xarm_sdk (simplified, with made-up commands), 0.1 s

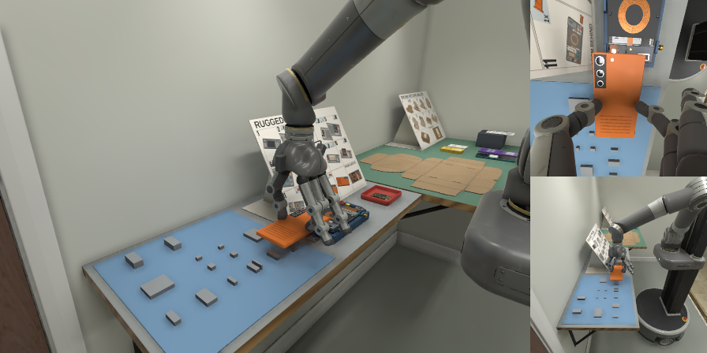R 476 156 876, 1 1 -100, -100 6 -1, 54, tips 0 -40 176, 30 108 170, 0 38 178, -30 103 173. Base. Camera 131 664 1183, 61 -72 -33, -76 -65 -1
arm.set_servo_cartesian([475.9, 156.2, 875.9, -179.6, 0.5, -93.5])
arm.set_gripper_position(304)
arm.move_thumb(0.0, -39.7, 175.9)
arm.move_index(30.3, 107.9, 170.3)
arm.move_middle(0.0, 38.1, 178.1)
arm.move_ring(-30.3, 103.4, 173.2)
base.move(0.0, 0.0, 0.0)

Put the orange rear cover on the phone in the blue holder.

arm.set_servo_cartesian([463.1, 101.6, 875.8, -180.0, 0.0, -93.6])
arm.set_gripper_position(220)
arm.move_thumb(0.0, -33.4, 174.2)
arm.move_index(30.3, 108.1, 170.5)
arm.move_middle(0.0, 28.4, 176.2)
arm.move_ring(-30.3, 108.3, 169.7)
base.move(0.2, 0.0, 0.0)
